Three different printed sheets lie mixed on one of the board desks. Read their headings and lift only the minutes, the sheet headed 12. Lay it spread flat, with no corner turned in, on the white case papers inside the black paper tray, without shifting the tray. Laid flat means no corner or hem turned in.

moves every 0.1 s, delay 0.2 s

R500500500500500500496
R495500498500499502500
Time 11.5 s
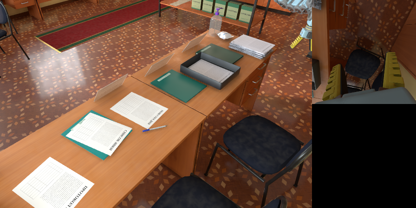C541 R740688603493600496597505478092e761635658

R487500495500497506500
R479500491499495511500
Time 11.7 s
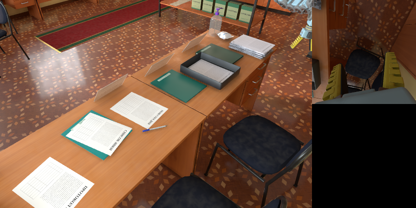C541 R740688603493600496597506478088e761635658

R473500489499493514500
R470500487499492516500
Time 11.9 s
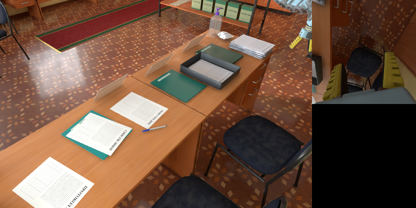C541 R736688601487599495597512481088e760635658

R467500486499491517500
R468499487499491517500
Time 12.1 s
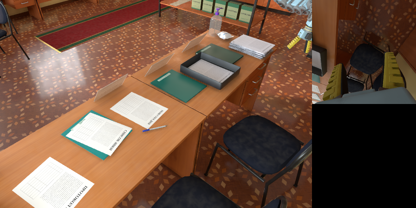C541 R730688598476597494596523486088e760636656

R468499486498491517500
R468499486498491517500
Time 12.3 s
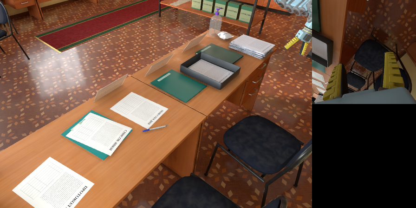C541 R725689596468594493594532491088e759638655

R467498486498491517500
R468498485498491517500
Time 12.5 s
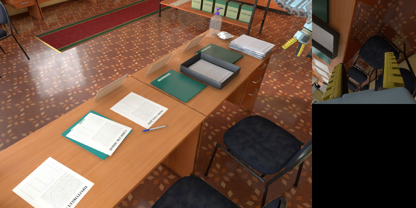C541 R716689593454588489589546498088e758640655

R468498486499490517500
R468499487499490516500
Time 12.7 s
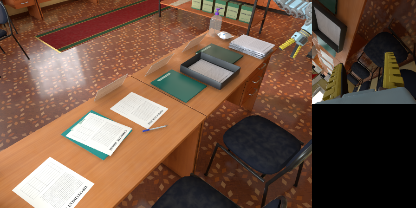C541 R708688590444582486582557504088e757643654

R468499487498490516500
R467498488498490517500
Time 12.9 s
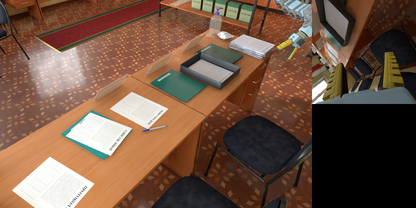C541 R701688587436574482574567510088e755646654

R468498487499489516500
R467498488499489516500
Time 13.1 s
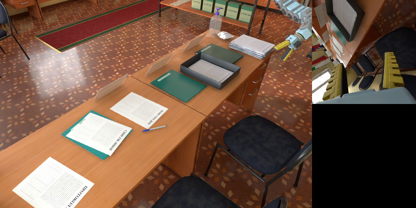C541 R694688584429566477565575514088e753650654

R466498489499489516500
R468500490499488516500
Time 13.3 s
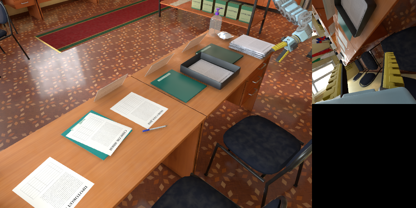C541 R686688581423557471554582519088e750654655

R468500491499488516500
R468500492500488515500
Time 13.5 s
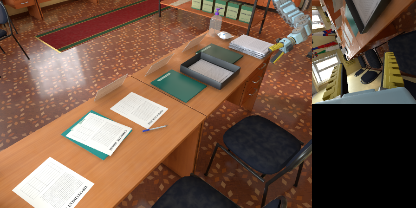C541 R679687579419548465542588523088e746658656

R468499492500488515500
R468497493500487515500
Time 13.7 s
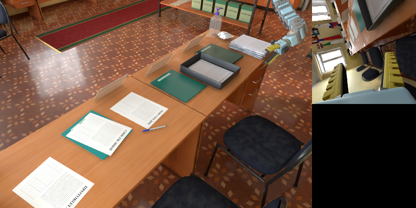C541 R672687577417538459530592526088e742663658

R468498495500487515500
R467498496501487515500
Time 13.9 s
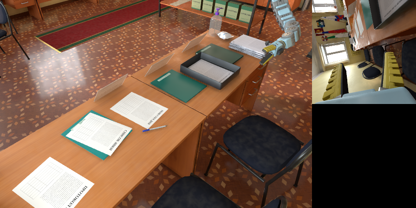C541 R664687575417529452517594529088e737667660

R468499497502486514500
R469500499503485513500e463517520
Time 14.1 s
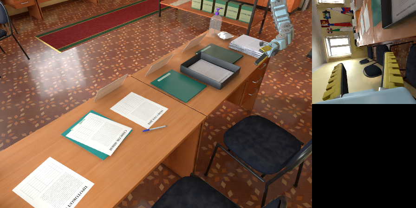C541 R657686574419521445504595530088e730671663

R470502501504485512500
R471500503504485512500
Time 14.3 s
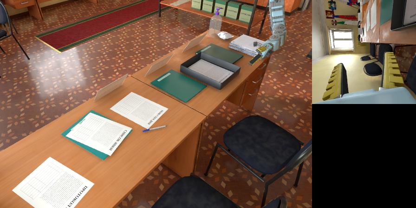C541 R650686573423514438491594532088e723674666

R471500505505485511500
R473501507506485510500
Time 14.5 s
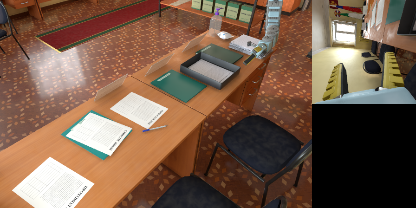C541 R643686574429509430479592534088e715677670

R474500508506486510500
R478502509507487508500
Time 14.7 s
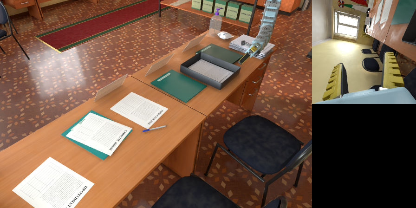C541 R637686575436507424468588535088e707678673

R483505509507489506500e476499514
R486506510507491505500e482499512
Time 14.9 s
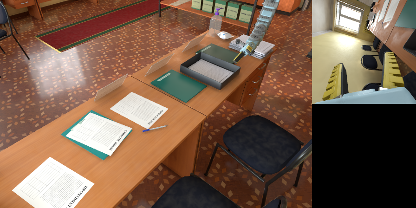C541 R631686577443506418458584536088e699678677

R486506510508491504500e480497512
R484507513511489504500
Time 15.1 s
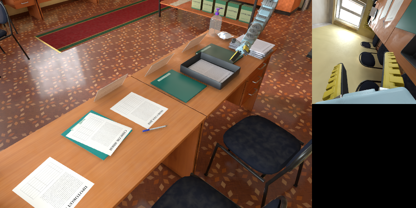C541 R628687579448508415452580537088e694678681

R481508517514489504500
R482507519515489504500
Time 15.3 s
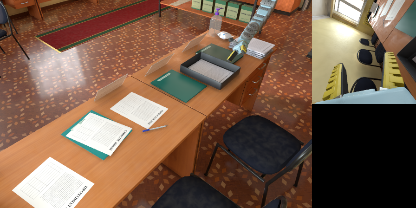C541 R625688581453512412447575539088e690677683

R485506518515489504500
R486505519516489504500
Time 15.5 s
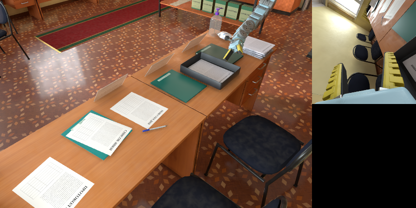C541 R621690585460520411441569542088e684675686

R487504520517490503500
R488503520517491503500
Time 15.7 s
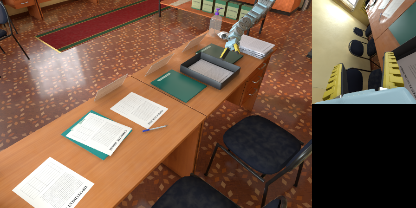C541 R617691589466529411436562545088e678672690

R489503521517492503500
R491503521517493502500
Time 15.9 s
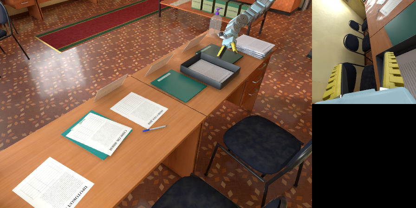C541 R615692594471539413431554548088e673669692

R492503522518493502500
R493502523519494502500
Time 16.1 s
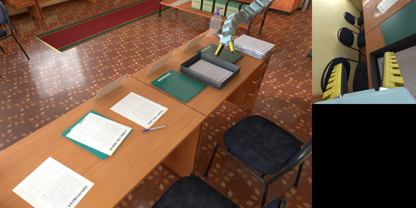C541 R613693597473547416428548550088e669665694

R494502523519494502500
R495502523518494503500
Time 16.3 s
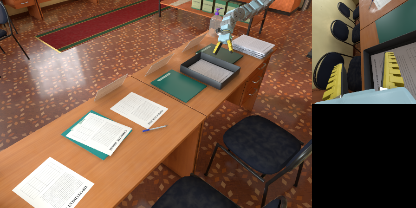C541 R610694604477560423424538552088e666660695

R495500524518494503500
R496499524519495502500
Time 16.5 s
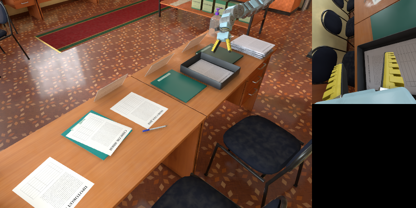C541 R610694608478567429422531554088e663656695

R497499524519495502500
R498499523518496502500
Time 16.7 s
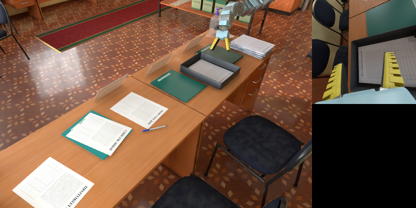C541 R608694613479575437419522554088e662652695

R498500522516497502500e501480489
R499500518514497501500e503482490
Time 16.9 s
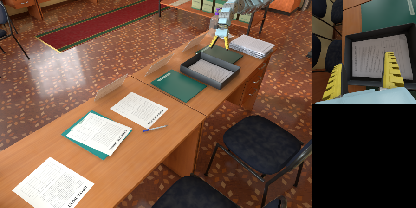C541 R608694619479582447417513553088e661648694

R500499513511498501500e501490490
R501500507e501495494
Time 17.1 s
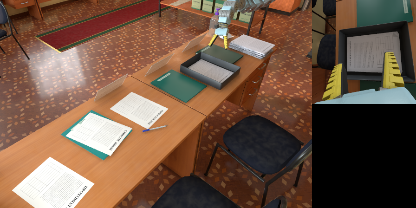C541 R607694624479588457415506553088e661644692

Re501497497
hold
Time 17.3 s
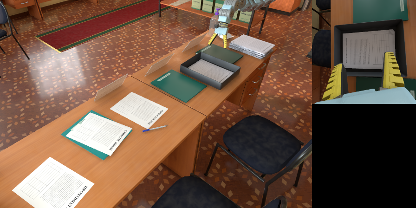C541 R607694627479591463414501552088e661642691

hold
hold
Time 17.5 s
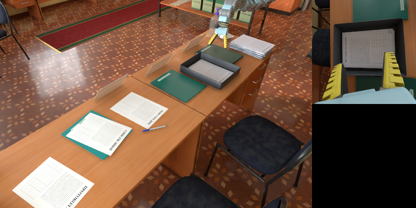C541 R607694627479591465414500551088e661641690

B502500500
B506500500
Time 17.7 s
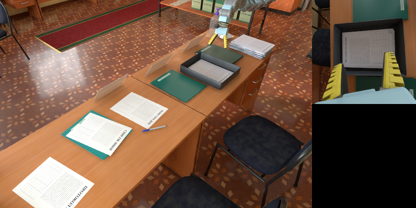C541 R607694627479591465414500551088e661641690

B510500500
B513500500
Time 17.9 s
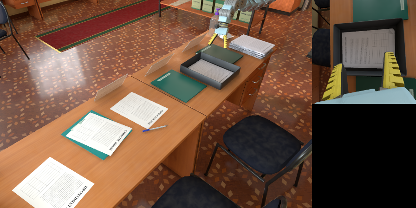C541 R607694627479591465414500551088e661641690

B516500500
B520500500
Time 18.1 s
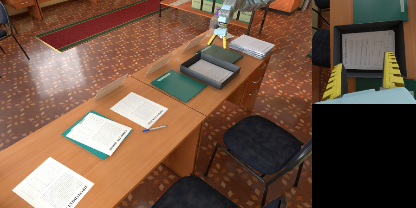C541 R605694625479591465414500551088e660641688

B524500500
B528500500
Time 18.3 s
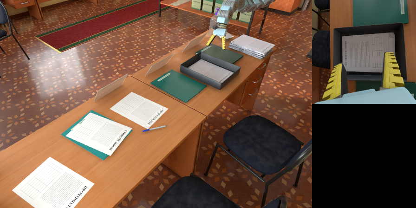C541 R603694622479591465414500551088e657641686

B531500501
B534500501
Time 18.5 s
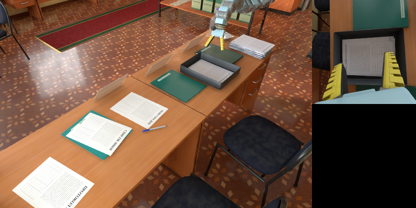C541 R599694618479591465414500551088e654641682

B537500500
B541500500
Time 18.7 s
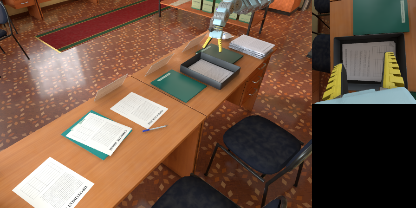C541 R594694613479591465414500551088e649641677

B544500500
B547500500
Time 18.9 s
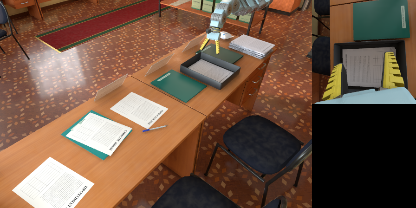C541 R588694607479591465414500551088e644641671

B549500500
B552500501
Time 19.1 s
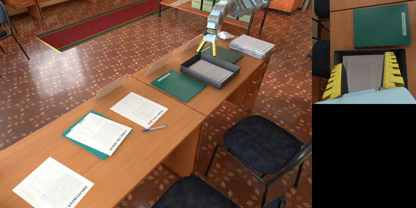C541 R583694601479591465414500551088e637641664

B554499501
B557499500
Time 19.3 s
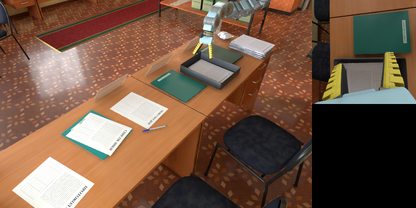C541 R573694591479591465414500551088e629641656

B560500500
B562500501
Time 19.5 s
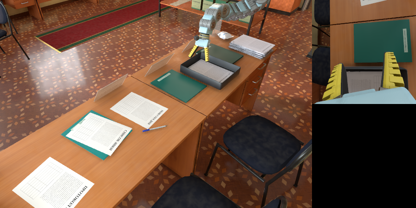C541 R565694582479591465414500551088e621641647

B563500501
B565500500
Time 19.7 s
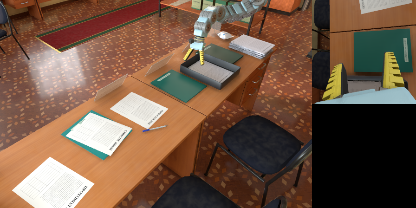C541 R556694572479591465414500551088e612641637

B567499500
B569499501
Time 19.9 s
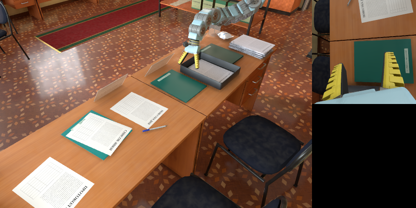C541 R546694561479591465414500551088e602641627

R499500500 B570500501
B571500500
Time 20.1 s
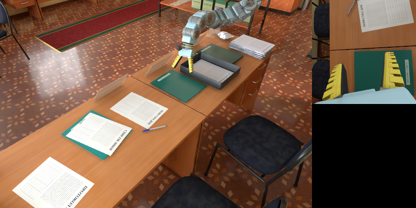C541 R536694550479591465414500551088e592641616

B572500500
B573499501
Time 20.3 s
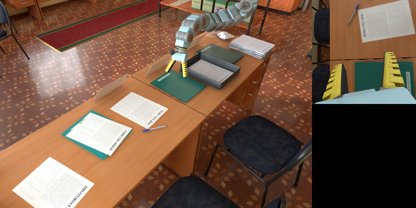C541 R525694538479591465414500551088e582641604

B574499501
B574500500
